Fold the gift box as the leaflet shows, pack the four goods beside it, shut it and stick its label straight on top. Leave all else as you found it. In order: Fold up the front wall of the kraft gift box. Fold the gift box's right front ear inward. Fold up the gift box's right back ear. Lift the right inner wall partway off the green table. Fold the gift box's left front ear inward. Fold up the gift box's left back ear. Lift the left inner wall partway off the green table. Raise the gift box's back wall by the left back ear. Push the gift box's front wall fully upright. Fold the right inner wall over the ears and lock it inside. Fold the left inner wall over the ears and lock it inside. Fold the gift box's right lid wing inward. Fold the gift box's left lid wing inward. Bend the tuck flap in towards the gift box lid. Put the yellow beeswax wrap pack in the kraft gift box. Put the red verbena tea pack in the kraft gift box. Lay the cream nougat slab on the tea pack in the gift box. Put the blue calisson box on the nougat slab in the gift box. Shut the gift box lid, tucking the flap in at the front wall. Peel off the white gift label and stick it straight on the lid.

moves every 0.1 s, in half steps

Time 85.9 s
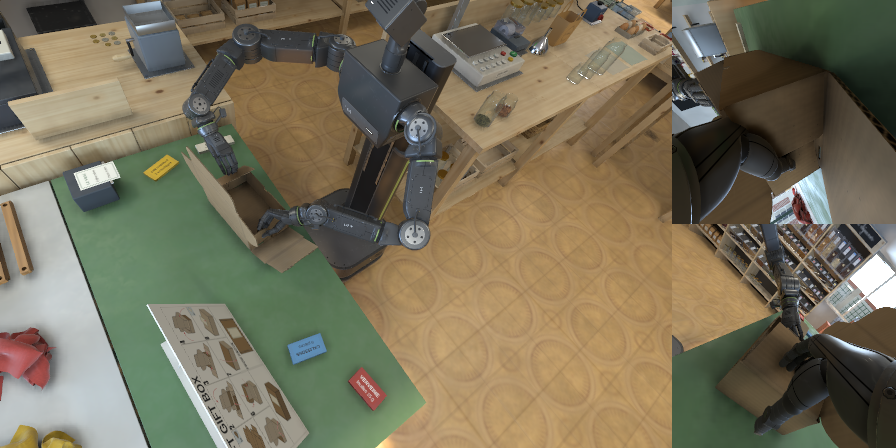C557 R448732441515598484566478428065t512491604i518567606m504570605r489573602l477573591e456677527 L482748388438551440566491425000t511469604i519458604m507460605r489462602l476460592e595715379

R525534467488500488500t500510501r500496500e506556484
R519536476490500492500t500510500i500501500
R514538484500500500500t500510500
R510540488510500510500t500505500i500501500
R508540492518500518500t501507500i500496499m500497500
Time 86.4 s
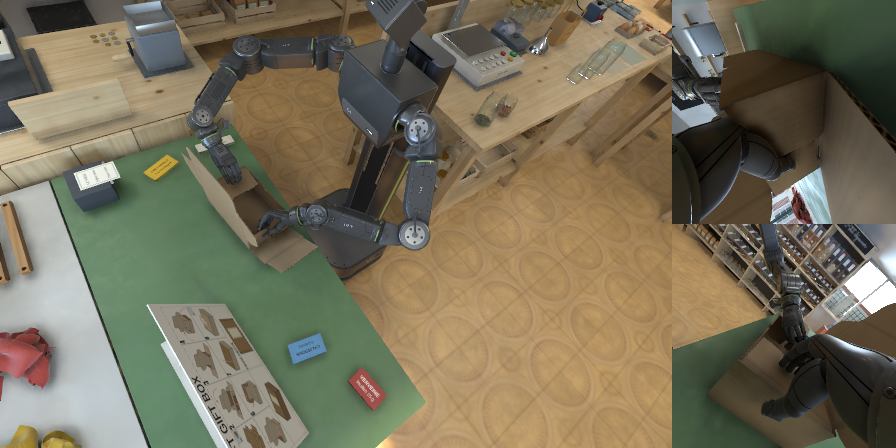C557 R452739436518597481565474429049t512506605i518567605m504568605r489569602l477570592e456684524 L482748388439551440566491425000t511469604i519458604m507460605r489462602l476460592e595715379

R508542492522500522500t501517499i500490499m500495500
R508542494529500525500t502524497i500484498m500490499r500497500l500496500
R508542494533500529500t500499500i500504501m499502501r500499500l501500500
R508538492533500531500i500509501r500501500
R508534492531500529500t499493500i500513501r500501500l500502500e503468454
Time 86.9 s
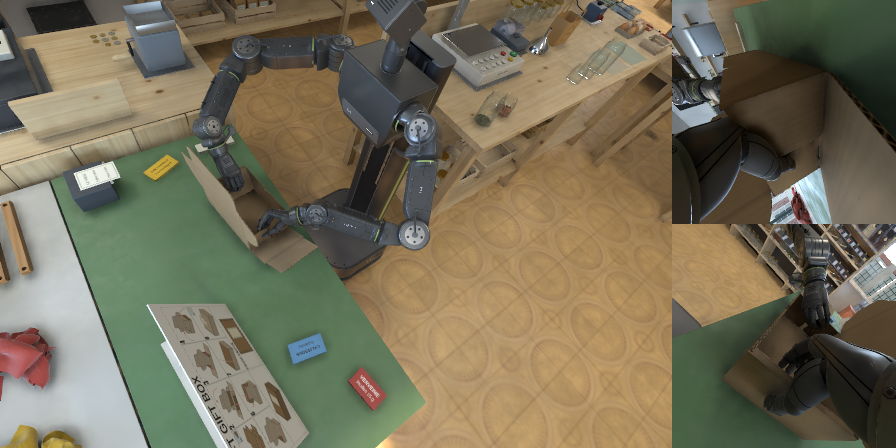C557 R452746436502600498568497427040t513513605i518565606m503566605r489568602l477570592e456681518 L482748388439551440566491425000t511469604i519458604m507460605r489462602l476460592e595715379

R506524494525500525500i500508500m500503500r500501500
R502516498520500520500t500499500
Rt500501500i500499500
R502504498i500496500
Rt500506500i500498500m500499500r500497500l500497500
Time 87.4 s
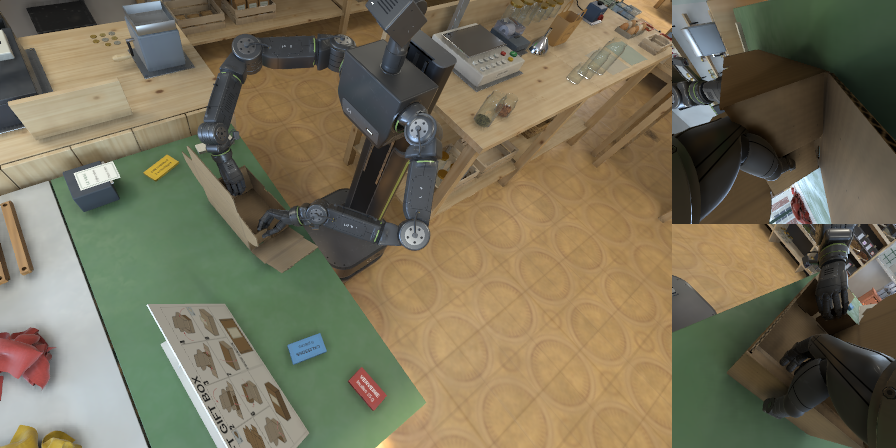C557 R452749435490599511567514427048t512509605i518571606m503569605r489568602l477570592e457676512 L482748388439551440566491425000t511469604i519458604m507460605r489462602l476460592e595715379

R502502498t501509499i500498500m500498500
Rm500497500
Ri500497500m500496500r500498500l500498500
Rt500506500r500498500
Rt500504500i500499500m500498500
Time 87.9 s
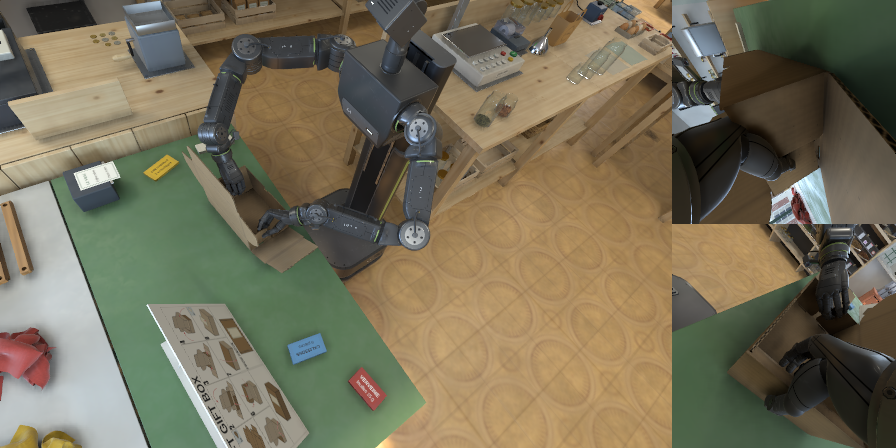C557 R452750435490599511567515427042t513514604i518568606m503568605r489565602l477566592e457676512 L482748388439551440566491425000t511469604i519458604m507460605r489462602l476460592e595715379

Rt500502500i500501500
Rt500508499i500498500m500496499
R500502500498500498500t500512499i500496500m500495499
R498504502t500515497i500493499m500493498r500498500l500498500
R496504504496500496500t501516497i500493499m500493499r500497500l500497500
R496504504t501517497i500492499m500493499r500496500l500496500
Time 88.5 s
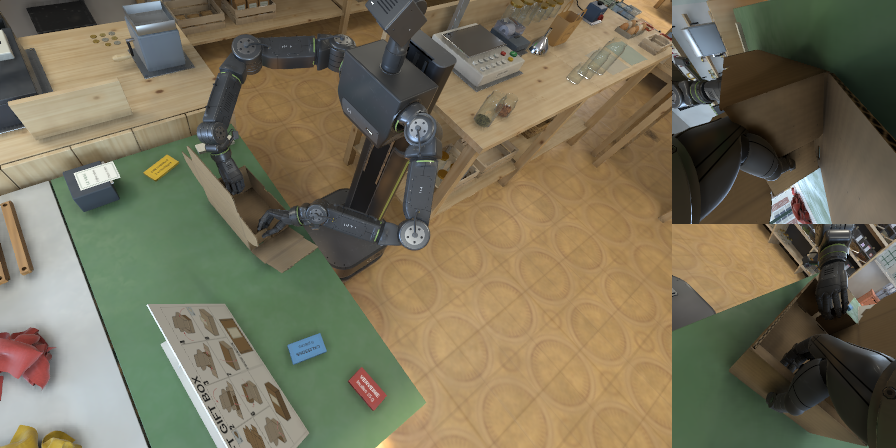C557 R452750436491599509567513427033t513518604i518563605m503563604r489563602l477564592e457677513 L482748388439551440566491425000t511469604i519458604m507460605r489462602l476460592e595715379

R498504504496500496500t501517496i500493499m500494499r500496500
R498504504496500496500t501518496i500493499m500493499r500496500l500497500
R498504504496500496500t501518495i500493499m500493499r500497500l500497500
R498504504496500496500t501518495i499493499r500497500l500497500
R498504502496500496500t502519495i499493499m501494499r500497500l500497500
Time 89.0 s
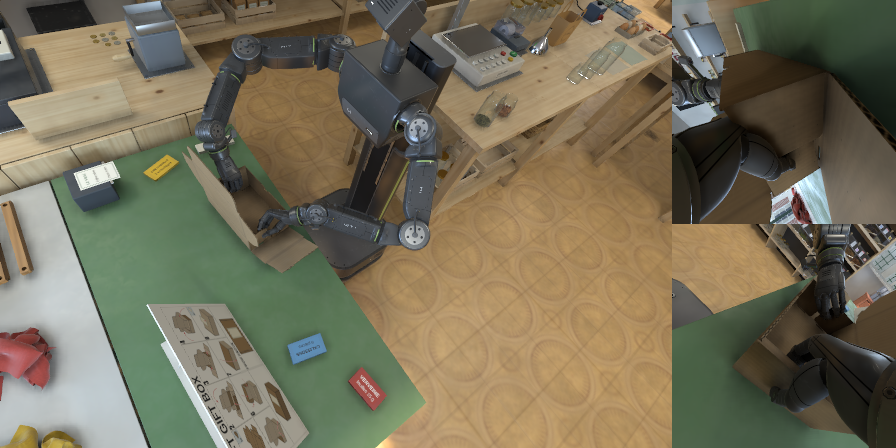C557 R451750437494600507568509427020t512525603i517558605m503558604r489558602l476560592e457678515 L482748388439551440566491425000t511469604i519458604m507460605r489462602l476460592e595715379

R498506504496500496500t502519494i500492498m501493498r500497500l500497500
R496506504496500494500t502520494i500491498m501492498r500497500l500497500
R496508504496500494500t502521493i500489497m500491498r500496499l501497500
R496508504496500496500t502521492m500491497r500495499
R496508506496500496500t502522491i499488496m500490497l500498500
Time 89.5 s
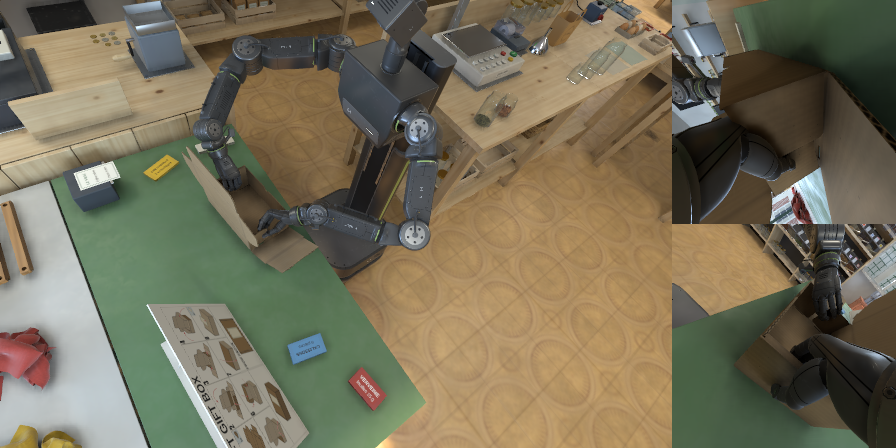C557 R450750438497600504568505427014t513529603i518555604m503556604r489555602l477556592e457680516 L482748388439551440566491425000t511469604i519458604m507460605r489461602l476460592e595715379

R496508506496500496500t502522491i499488496m500490497r501495499
R494508506496500496500t503522491i500488496m500490497l500499500
R494508506496500496500t503521491i500488496m500490497r501495498l500498500
R496506504496500496500t503521491i500488496m501491497r500495498l500498500
R498502502t503520491i499488496m501490497l500498500
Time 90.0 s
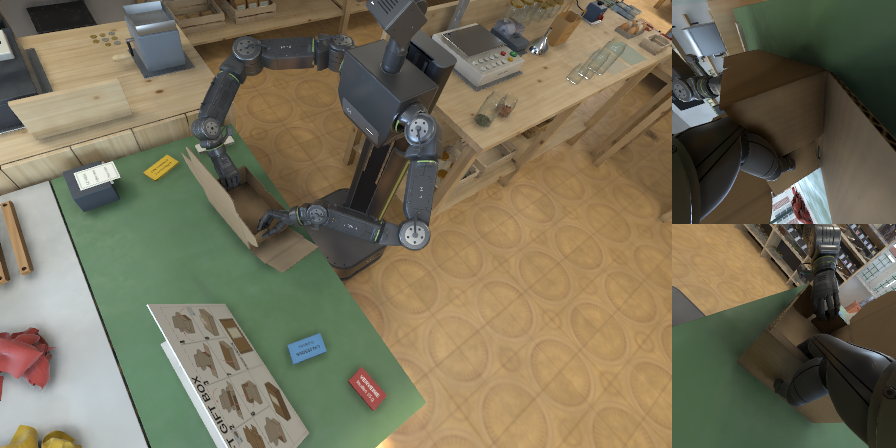C557 R449751439499600501568501427004t513535601i518552604m504552604r490552601l477553592e456682518 L482748388439551440566491425000t511469604i519458604m507460605r489461602l476460592e595715379

R500500502t503521490i499487495m501489496l500498500
Ri499486495m500488495l500498500
Rt503522489i500485494l500497500
hold
hold
Rm501488495r501495498l501497499
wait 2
R498512502t503520490i499487495
R498524502t502516493i499489496m500489495r500496499
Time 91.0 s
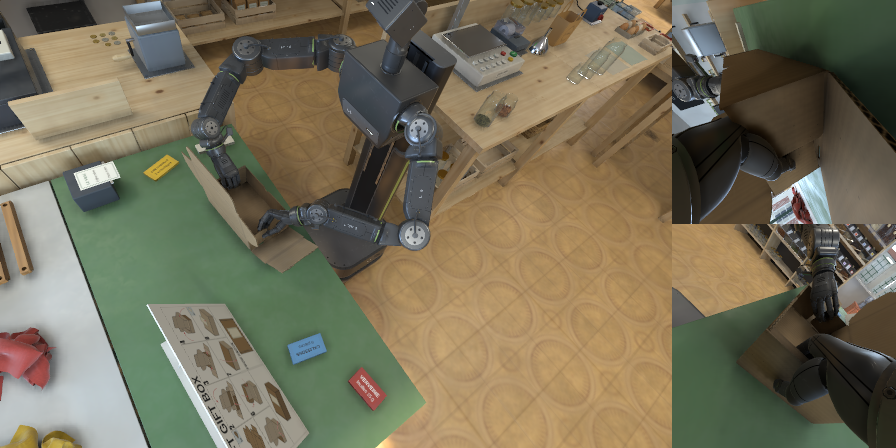C557 R449751439500600500568500427003t513535602i518551604m504551605r490552601l476551592e456682519 L482748388439551440566491425000t511469604i519458604m507460605r489461602l476460592e595715379

R498532502t501514495i499490497m500490496r500497499l501498500
R498540502t501512495i500491497
R498544502t502516493i500493498m501495499r500500501e504518490
R496540502t503516493i500494498m501496499l500499500e504516490
R498536504t502515494e504514494
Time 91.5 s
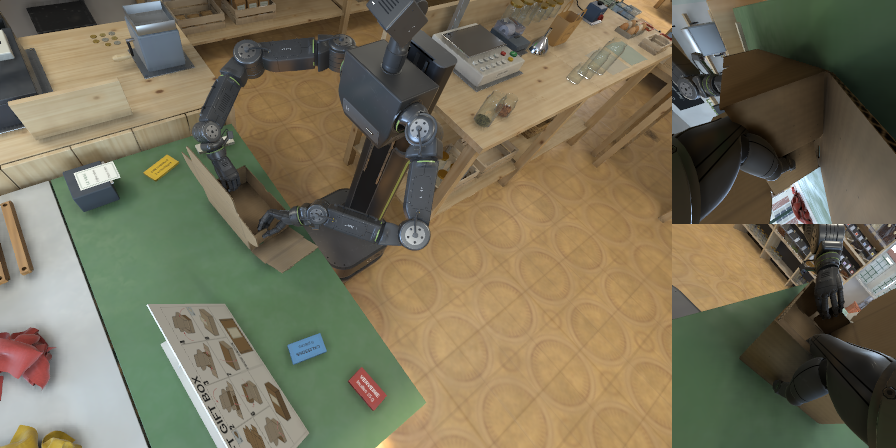C557 R449754439500600500568500427004t513534603i517550604m503551604r490551601l477550592e457684517 L482748388439551440566491426000t511469604i519458604m507460605r489461602l476460592e595715379

R498538504t502514494i500495498r500498500e504518492
R498538504r500498499
hold
hold
Rt502513495i500495499
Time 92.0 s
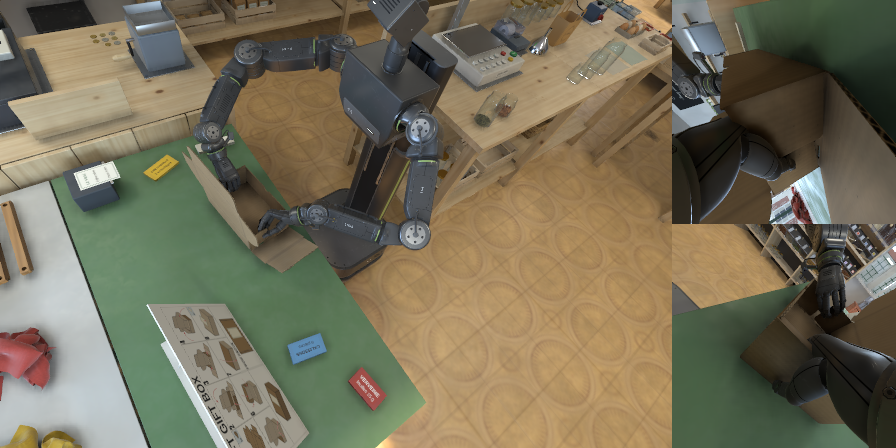C557 R449755439498600499568501427004t513533603i518550603m504551604r490551602l476550592e457684517 L482748388439551439566491426000t511469604i519458604m507459605r489461602l476460592e594715379

hold
hold
hold
L496502498500500500500
hold
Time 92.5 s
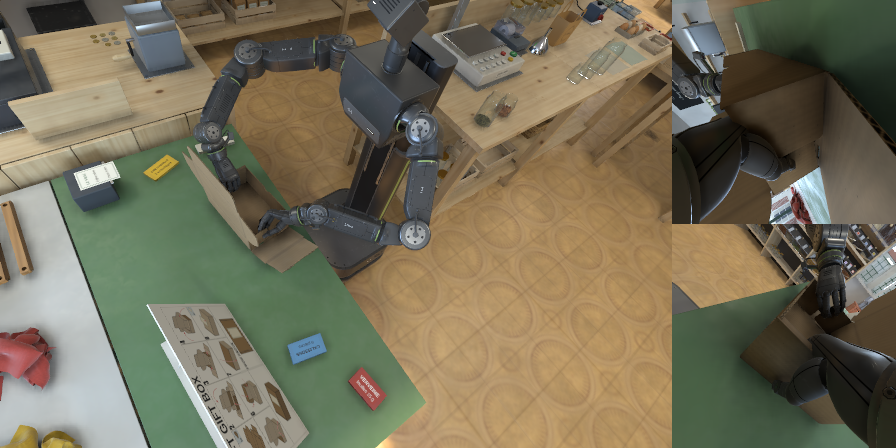C557 R449755439498600499568501427005t513533603i518550604m504550604r490551601l476550592e457684517 L482748388439552440566491426000t511469604i519458604m507459605r489461602l476460592e594715379

R498534506
hold
L496502500500500500500
hold
hold
